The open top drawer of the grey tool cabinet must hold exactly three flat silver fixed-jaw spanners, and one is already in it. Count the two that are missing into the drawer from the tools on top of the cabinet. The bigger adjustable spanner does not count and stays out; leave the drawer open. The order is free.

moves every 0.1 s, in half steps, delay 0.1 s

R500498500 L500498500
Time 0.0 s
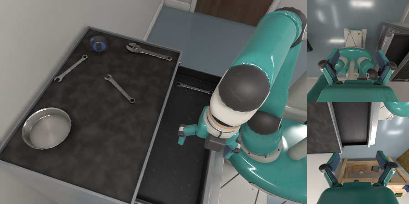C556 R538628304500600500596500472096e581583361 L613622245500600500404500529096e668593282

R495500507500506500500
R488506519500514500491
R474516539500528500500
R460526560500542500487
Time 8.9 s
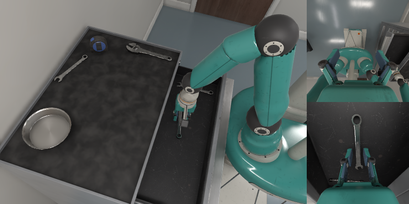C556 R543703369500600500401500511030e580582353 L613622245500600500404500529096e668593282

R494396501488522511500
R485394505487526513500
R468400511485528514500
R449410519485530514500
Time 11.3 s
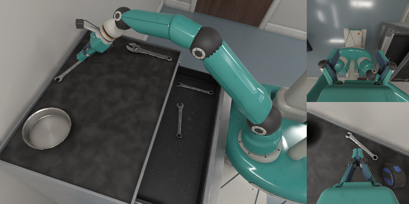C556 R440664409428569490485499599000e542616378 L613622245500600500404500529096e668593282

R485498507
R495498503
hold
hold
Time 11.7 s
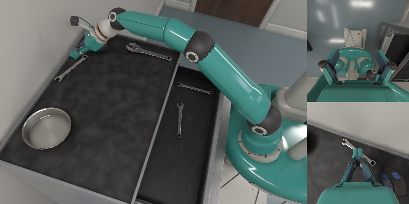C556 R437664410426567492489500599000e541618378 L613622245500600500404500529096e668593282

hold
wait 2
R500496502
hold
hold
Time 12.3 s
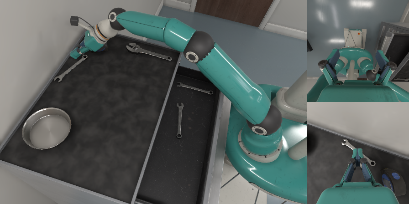C556 R436664410426567492489500599000e541617378 L613622245500600500404500529096e668593282

hold
R492508500
R483520498500498500500
R475538497500496500500
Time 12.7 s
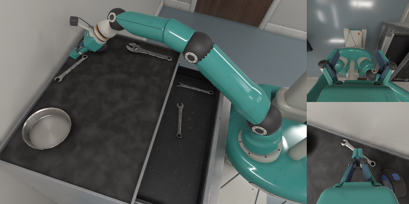C556 R435666410426567491488500599000e540620379 L613622245500600500404500529096e668593282

R469550497498496500500
R475550497
R485542499500498502500
R494528499
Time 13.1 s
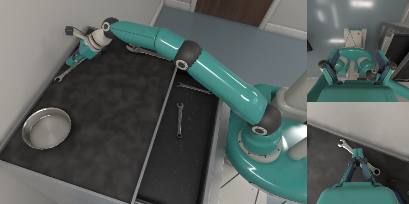C556 R430677409426567489486500599000e535630381 L613622245500600500404500529096e668593282

R500516498
R504506491
R513506483
R528506467
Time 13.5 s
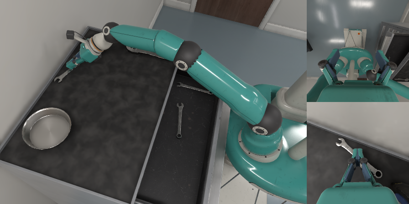C556 R431678407425566490486500599000e536627380 L613622245500600500404500529096e668593282

R539506455
R546506447
R547506445
R547506445
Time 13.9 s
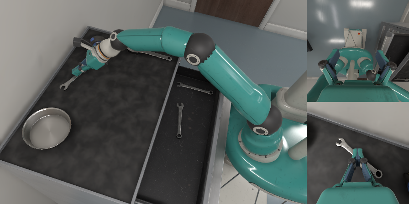C556 R439678397425566490486500599000e542613373 L613622245500600500404500529096e668593282

R544506449
R532506460
R521504475499498496500
R512494487499492496500
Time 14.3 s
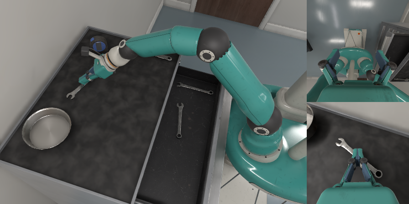C556 R446678389426566490486500599000e547605368 L613622245500600500404500529096e668593282

R505480493501482494518
R502470500504464491500
R505472505506448489535
R506478511506442489500
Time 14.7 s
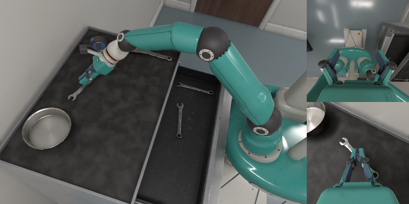C556 R447673388434571474462499592017e545609372 L613622245500600500404500529096e668593282

R507480515504442489500
R509484512504452491500
R508490508503466493500
R505494505501482496500
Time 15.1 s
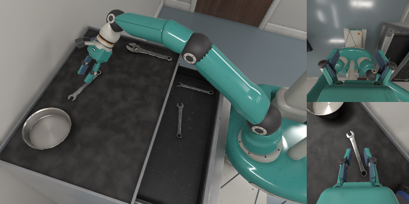C556 R449670391452576456432500573035e539623380 L613622245500600500404500529096e668593282

hold
hold
hold
R495504495498498502500
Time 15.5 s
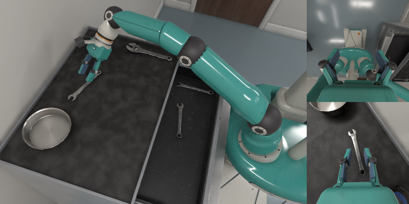C556 R449670391454577455430500572035e538625381 L613622245500600500404500529096e668593282

R492514492497494503500
R489526488497492503500
R489534488497492503500
R492530492497494503500
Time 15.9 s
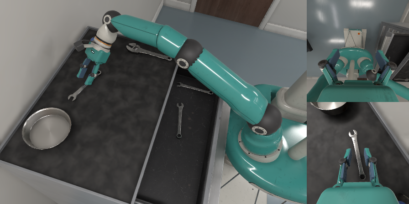C556 R447676389455575451427500568035e536630382 L613622245500600500404500529096e668593282

R497526495
R498516498
R500510500
hold
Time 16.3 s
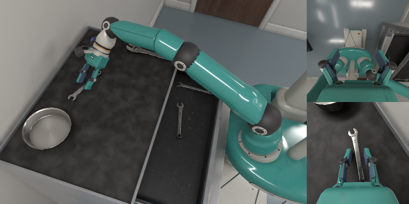C556 R446679388455574450426500567035e535631382 L613622245500600500404500529096e668593282

hold
hold
R500506500502500500490
R500506500502500500490
R500506500500500498465
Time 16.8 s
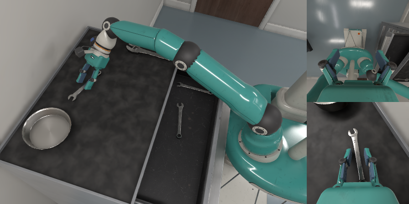C556 R447679388454574450426499567033e535630382 L613622245500600500404500529096e668593282

R498506502
hold
hold
hold
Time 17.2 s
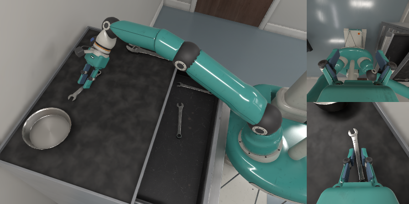C556 R446679388455574450426500567014e535631382 L613622245500600500404500529096e668593282

hold
hold
hold
R500502500
